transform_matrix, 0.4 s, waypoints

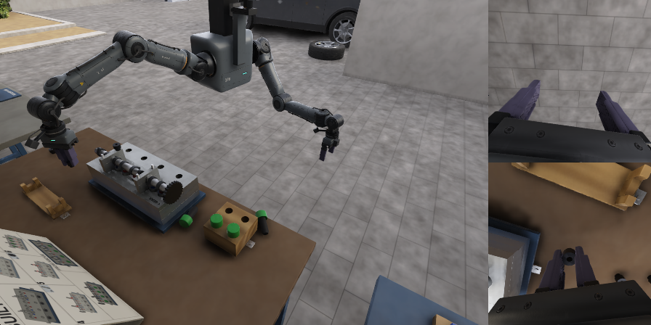R 94 -889 941, 0 0 -100, -79 -62 0, 21. L 614 183 666, 0 0 -100, 0 100 0, 94. Base. Camera 1066 -1024 1526, -53 59 -61, 74 67 1
right matrix: 0.618 -0.786 0.000 0.094 -0.786 -0.618 -0.005 -0.889 0.004 0.003 -1.000 0.941; gripper: 0.021
left matrix: -1.000 0.000 0.000 0.614 0.000 1.000 0.001 0.183 0.000 0.001 -1.000 0.666; gripper: 0.094
base: 0.000 0.000 0.000

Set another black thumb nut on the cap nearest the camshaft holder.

right matrix: 0.619 -0.786 0.001 0.199 -0.786 -0.619 -0.001 -0.849 0.002 0.000 -1.000 1.037; gripper: 0.000
left matrix: -1.000 0.000 0.000 0.615 0.000 1.000 0.000 0.183 0.000 0.000 -1.000 0.667
